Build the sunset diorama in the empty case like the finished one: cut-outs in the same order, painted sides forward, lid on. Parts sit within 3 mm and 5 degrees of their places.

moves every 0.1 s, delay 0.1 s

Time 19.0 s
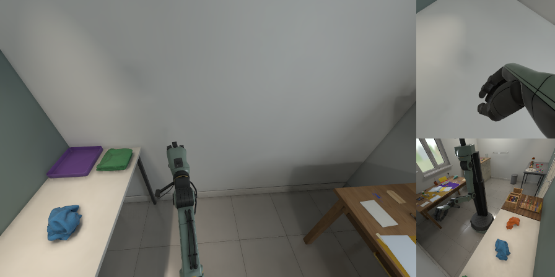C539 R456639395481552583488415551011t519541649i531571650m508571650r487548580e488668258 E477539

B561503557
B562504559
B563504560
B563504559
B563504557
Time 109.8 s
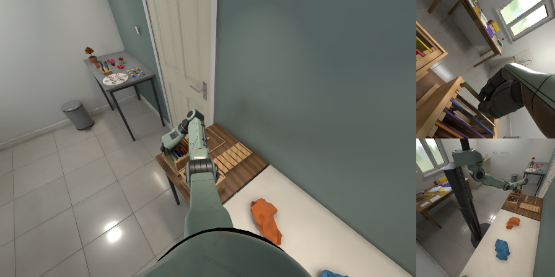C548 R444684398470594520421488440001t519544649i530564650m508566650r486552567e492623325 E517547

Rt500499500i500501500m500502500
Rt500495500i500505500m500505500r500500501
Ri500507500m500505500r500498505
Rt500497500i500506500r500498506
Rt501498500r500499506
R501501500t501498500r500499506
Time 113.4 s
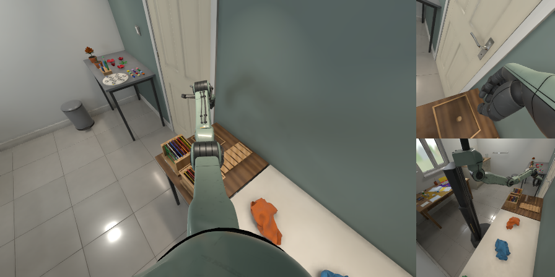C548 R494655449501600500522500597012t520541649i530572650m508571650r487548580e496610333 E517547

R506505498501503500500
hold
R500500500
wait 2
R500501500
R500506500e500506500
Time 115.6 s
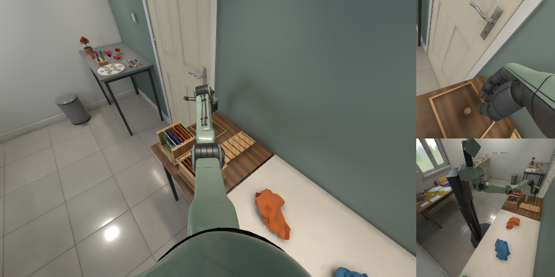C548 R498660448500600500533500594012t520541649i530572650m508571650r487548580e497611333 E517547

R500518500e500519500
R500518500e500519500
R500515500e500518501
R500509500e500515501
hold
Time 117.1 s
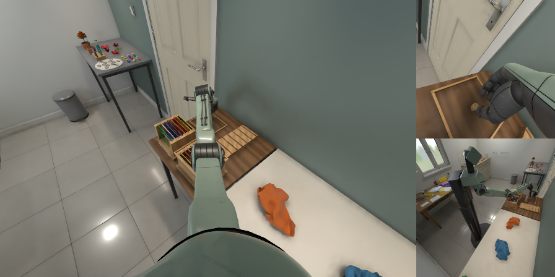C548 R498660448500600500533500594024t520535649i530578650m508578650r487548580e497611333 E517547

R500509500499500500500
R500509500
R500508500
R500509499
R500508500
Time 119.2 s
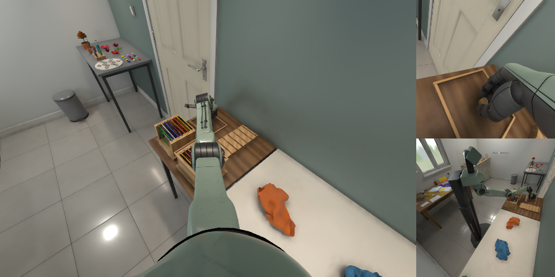C548 R498672448500600499533501594013t520539649i531571651m508571651r487548580e497611333 E517547

Rt500508498i499496498m500496498r500500499
R500501500t501516495i499494497m500493496r500500496
Rt502519494i499494497
R500498500t501514496i499494498r500500496
R500494500r500500497
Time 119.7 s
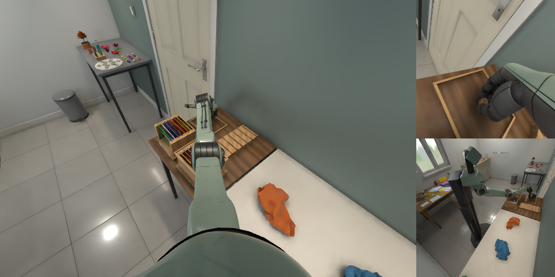C548 R498672449500600499533501594010t520540648i531568650m509570650r487548577e497611333 E517547

R500489500m499493497r500500497
R500483500r500501497
R500483500t501514495i498493497r500501497
R500488500t502516495i498492497m499492497r500501497
R500494500t502518494m499491496r500501497
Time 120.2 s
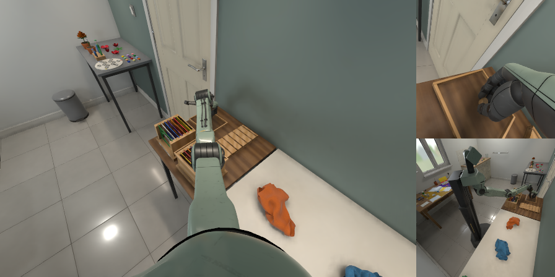C548 R498666449500600500533500594010t520540648i531568650m508570650r487549572e497611333 E517547

Ri498491497r500501497
R500498500r500501498
Rr500502499
hold
R500497500
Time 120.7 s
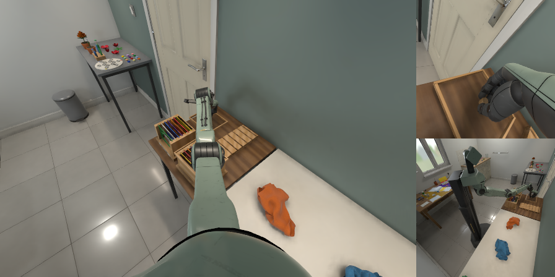C548 R498664449500600499533501594009t520541648i530569650m507569650r487551568e497611333 E517547

R500490500e500492500
R500482500e500484500
R500476499e500480500
R500476499e500480500
R500480500e500481500
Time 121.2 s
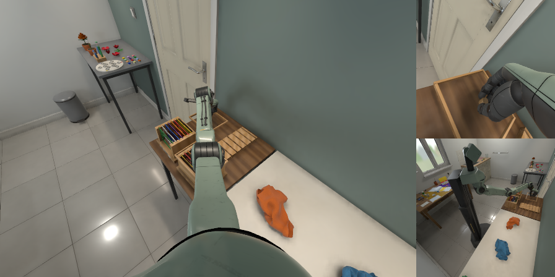C548 R498663449500600499533500594009t520541648i530569650m507569650r487552568e497611333 E517547

R500483500e500482500
R500484500e500482499
R500489500e500484499
Re500491499
hold
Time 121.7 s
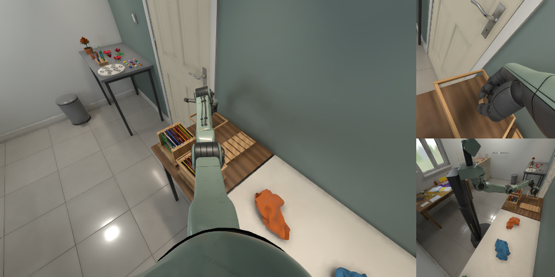C548 R498664449500600499533500594009t520541648i530569650m507569650r487552568e497611333 E517547

hold
hold
hold
R497495496
R492491493
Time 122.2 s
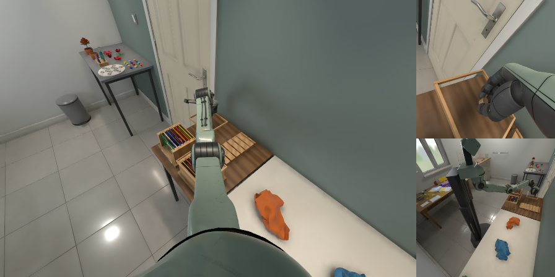C548 R498665448500600499533501594009t520541648i530569650m507569650r487552568e497611333 E517547

R484485486
R478478479
R471474473500501499500
R466471469
R459471463499501499500
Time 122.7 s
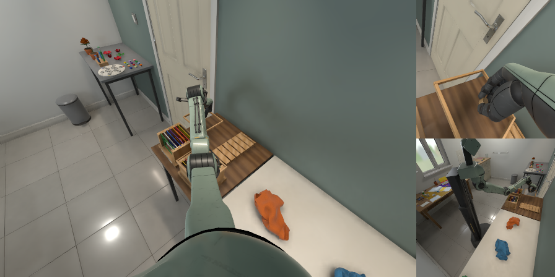C548 R488655440501600500533499594009t520541648i530569650m507569650r487552568e492620327 E517547

R451473456499501498500
R448481454499501497500
R451492456499501498500
R459504463499501499500
R470514473498501499500
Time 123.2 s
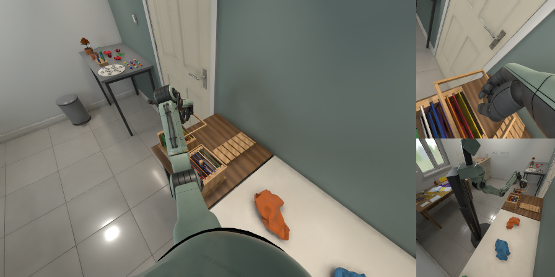C548 R463644417504600501535497594009t520541648i530569650m507569650r487552568e478631316 E517547

R481516483
R490512491
R495507495500500500500
hold
R499501499
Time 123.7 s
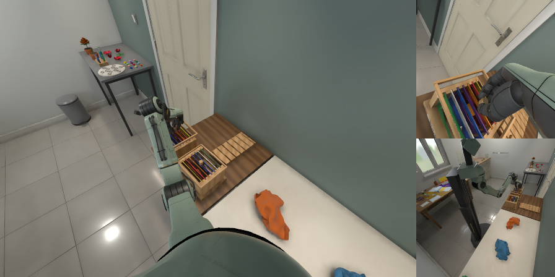C548 R453650408505600500536498593009t520541648i530569650m507569650r487552568e473636309 E517547

hold
hold
hold
Rt501518494m500493497
R500502500
R500504500500499499500
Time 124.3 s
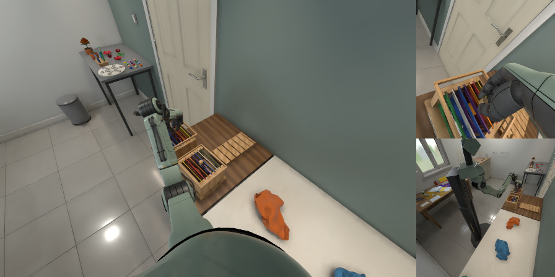C548 R453651408505600500536498593009t520541648i530569650m507569650r487552568e473636309 E517547

R500505499
R500505499
R500505500
R500504500
R500504500
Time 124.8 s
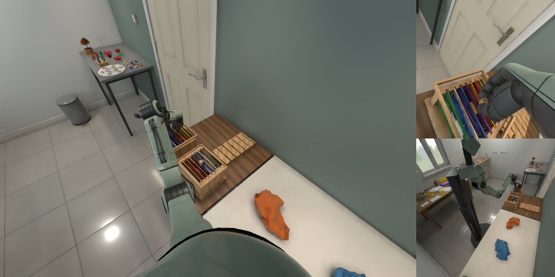C548 R453654408506600500535498594009t519541648i530569650m508569650r487552568e473637308 E517547

R500504500
R501504500
R502503500
R503502499
R504502499
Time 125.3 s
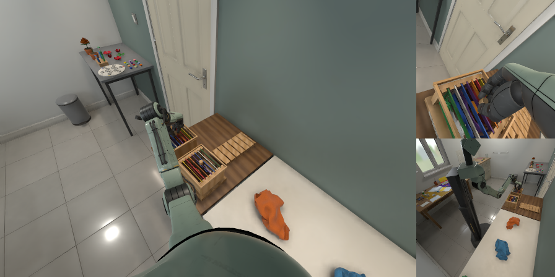C548 R453656408506600500535498594009t519541648i530569650m508569650r487552568e474638307 E517547

R502503499
R501503500
R500504500
R500504500
R500504500
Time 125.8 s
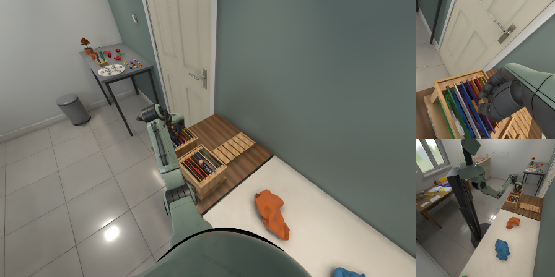C548 R454658408506600500535498594009t520541648i530569650m508569650r487552568e474639306 E517547

hold
R500502500
R500502500
hold
hold
R500500500500500500500
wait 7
Rt501513496i499492497m500494497
Rt500504499i500497499m500498499
Rt500499500i500501500m500501500
hold
Rt500499500i499501500m500501500
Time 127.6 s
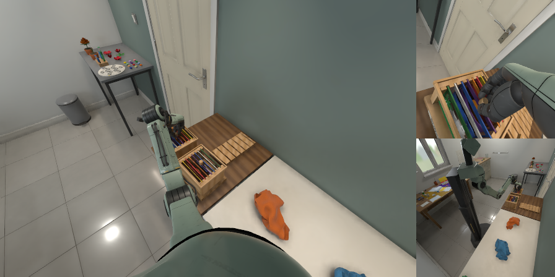C548 R454659408505600500535498594010t520540648i531569650m508570650r487552568e475639306 E517547

Rt500499500i499501500m500501500
Rt500497500i500503500m500503500
Rt500493500i500509500m500508500r500498503
Rt500488500i500514499m500511499r500497507
Rt500487500i500509500r500497508
Rt500489500m500504500r500499507
Rr500499505
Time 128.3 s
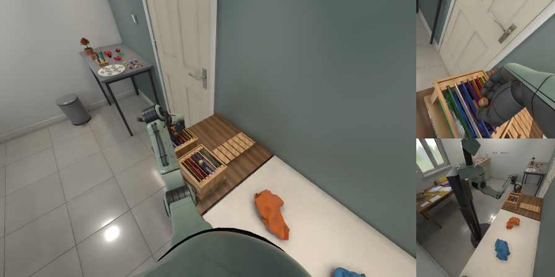C548 R454659408505600500535498594035t519528648i530583650m508582649r487549574e474639306 E517547

R500499500i500499500
R500496500t501499501
R500491500t500503501r500500501
R500482500t500506500
R499474500500500499500t500507500
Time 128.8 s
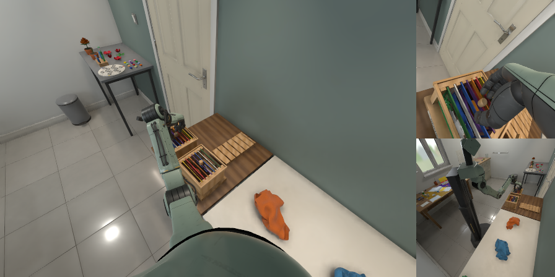C548 R454657408505600500535498594041t520523649i530582650m508583650r487548579e474638307 E517547

R496475500499503498500
R491480500498508496500
R483482496497512494500
R475480491498514493500
R473481487500511493500
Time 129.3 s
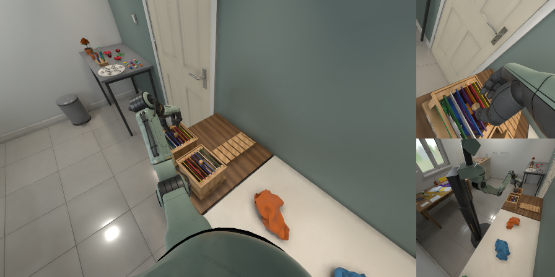C548 R450645407510599497545498589034t520530649i530582650m508583650r487548580e467630312 E517547

R473485484502504493500
R473487481507495492500
R473487479512487491500
R473489477516480491500
R475491477519476492500
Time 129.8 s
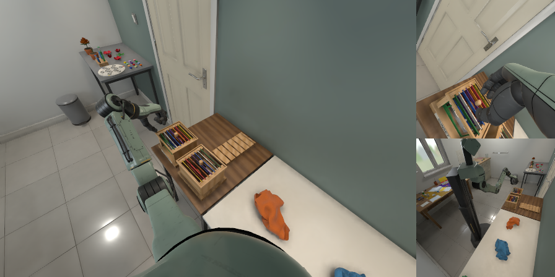C548 R436636398524597508544482588034t520530649i530582650m508583650r487548580e455629305 E517547

R479493478521474495500
R482494479521473498500
R485495481520473500500
R486496482520473502500
R488497484519474504500
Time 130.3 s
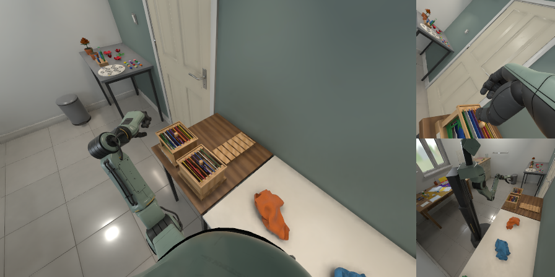C548 R424631390520585549503449586034t520530649i530582650m508583650r487548580e465651282 E517547

R490498486517476506500
R490498487515477508500
R491499488514478509500
R492499489512479509500
R494499492508483509500
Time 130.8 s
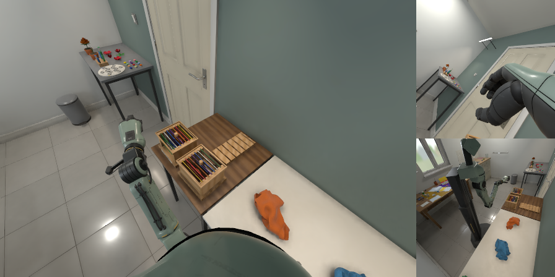C548 R416629383484565575475424560034t520530649i530582650m508583650r487548580e484662265 E517547

R496499495504486508500
R498501498502489506500
R501501501502493504500
R502501501501496502500
hold
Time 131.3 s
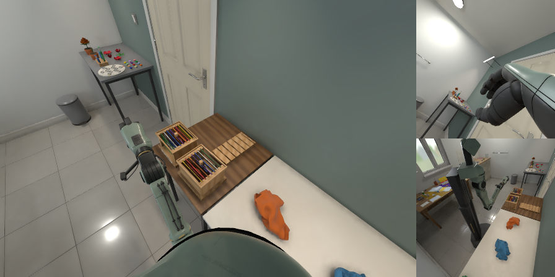C548 R412628380455552573471415543034t520530649i530582650m508583650r487548580e490663262 E517547

hold
hold
hold
hold
hold
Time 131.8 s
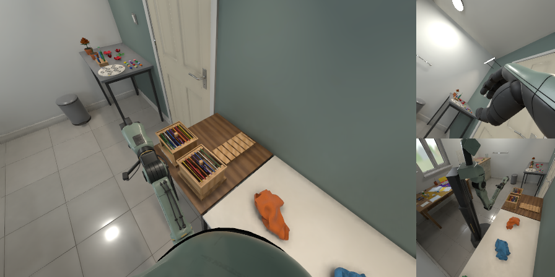C548 R412628380454552572471414543034t520530649i530582650m508583650r487548580e490663262 E517547

hold
hold
hold
hold
hold
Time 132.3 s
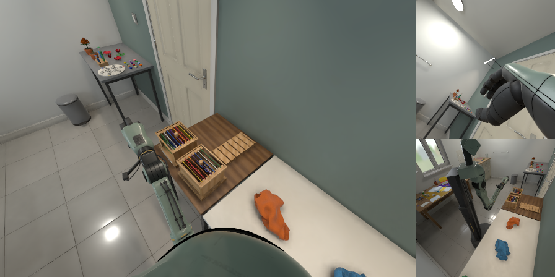C548 R412628380454552572471414543034t520530649i530582650m508583650r487548580e490663262 E517547

done
